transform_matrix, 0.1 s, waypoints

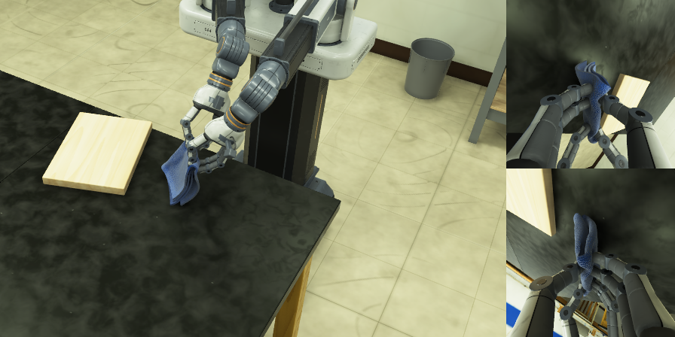R 660 92 105, 59 -7 -81, -56 68 -47, 5, tips 0 -15 145, 12 9 145, -12 5 147. L 722 138 104, 24 -46 -86, 51 -69 51, 5, tips 0 16 146, 12 -5 147, -12 -6 146. Camera 1743 721 1106, -70 -30 -65, -45 89 7
right matrix: -0.582 -0.563 0.587 0.660 -0.727 0.683 -0.066 0.092 -0.364 -0.466 -0.807 0.105; gripper: 0.005; thumb: 0.000 -0.015 0.145; index: 0.012 0.009 0.145; middle: -0.012 0.005 0.147
left matrix: 0.828 0.506 0.241 0.722 0.557 -0.692 -0.459 0.138 -0.065 0.514 -0.855 0.104; gripper: 0.005; thumb: 0.000 0.016 0.146; index: 0.012 -0.005 0.147; middle: -0.012 -0.006 0.146

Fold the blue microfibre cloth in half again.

right matrix: -0.582 -0.565 0.585 0.614 -0.728 0.683 -0.064 0.157 -0.363 -0.463 -0.808 0.050; gripper: 0.000; thumb: 0.000 -0.002 0.140; index: 0.012 0.002 0.143; middle: -0.012 -0.009 0.141
left matrix: 0.828 0.508 0.239 0.674 0.557 -0.693 -0.458 0.204 -0.067 0.512 -0.856 0.048; gripper: 0.000; thumb: 0.000 0.002 0.140; index: 0.012 0.006 0.142; middle: -0.012 0.004 0.141
